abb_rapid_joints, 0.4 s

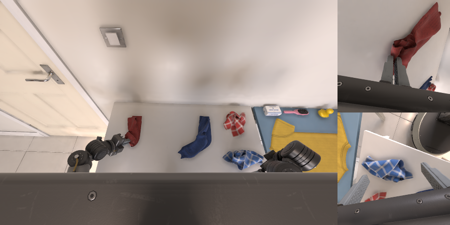R joints -15 -6 35 127 11 -112 -76, 235 -421 930, 0 0 -100, -51 86 0, 110. L joints -10 8 13 85 -50 -36 84, 402 242 786, 46 -42 -78, 58 -52 62, 5. Torso joints 940. Base. Head 0 60. Camera 117 0 1619, 50 0 -87, 0 -100 0
T_ROB_R: MoveAbsJ [-14.8,-5.7,35.5,127.1,10.7,-111.9,-76.4], vmax, fine, tool0;
T_ROB_R: g_MoveTo 110.0;
T_ROB_L: MoveAbsJ [-9.9,7.8,12.7,85.1,-50.4,-36.0,84.2], vmax, fine, tool0;
T_ROB_L: g_MoveTo 5.2;
Set_torso [939.7];
Set_base [0.0,0.0,0.0];
Set_head [0.0,59.9];

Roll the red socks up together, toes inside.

T_ROB_L: MoveAbsJ [-7.2,6.3,9.7,91.1,-50.7,-55.1,92.7], vmax, fine, tool0;
T_ROB_L: g_MoveTo 6.4;
Set_base [0.0,0.1,0.0];
